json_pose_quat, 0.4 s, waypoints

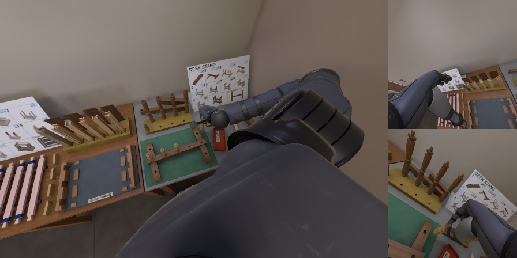R 371 -339 159, 9 -3 -100, 92 -39 9, 0, tips 15 35 124, 17 55 125, 6 45 63, -10 42 56, -22 41 51. L 562 218 616, 0 0 -100, -100 0 0, 96, tips 15 12 123, 21 -106 124, 4 -106 125, -13 -107 122, -28 -104 102. Base. Head -41 62. Camera 99 -42 801, 36 -31 -88, -65 -76 0
{"right": {"position": [0.371, -0.339, 0.159], "rotation": [0.035, 0.834, 0.550, 0.029], "gripper": 0.000, "thumb": [0.015, 0.035, 0.124], "index": [0.017, 0.055, 0.125], "middle": [0.006, 0.045, 0.063], "ring": [-0.010, 0.042, 0.056], "little": [-0.022, 0.041, 0.051]}, "left": {"position": [0.562, 0.218, 0.616], "rotation": [0.000, 0.707, -0.707, 0.000], "gripper": 0.096, "thumb": [0.015, 0.012, 0.123], "index": [0.021, -0.106, 0.124], "middle": [0.004, -0.106, 0.125], "ring": [-0.013, -0.107, 0.122], "little": [-0.028, -0.104, 0.102]}, "base": [0.000, 0.000, 0.000], "head": [-0.710, 1.074]}

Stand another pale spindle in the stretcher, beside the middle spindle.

{"right": {"position": [0.347, -0.246, 0.169], "rotation": [0.031, 0.834, 0.551, 0.023], "thumb": [0.016, 0.043, 0.122], "index": [0.018, 0.047, 0.123], "ring": [-0.010, 0.043, 0.056], "little": [-0.021, 0.040, 0.052]}, "left": {"position": [0.562, 0.218, 0.615]}, "base": [0.000, 0.000, 0.001], "head": [-0.708, 1.073]}
